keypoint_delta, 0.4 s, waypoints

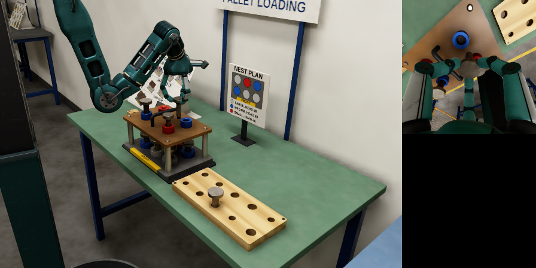R -73 429 1141, 0 100 -1, -43 -1 -90, 33, tips 0 -25 151, 22 13 151, -21 12 151. Base. Camera 1511, 1 45 90, 100 -1 0

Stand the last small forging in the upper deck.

R440473622489500492510501514t500521490i475483485m525485485 B500500500
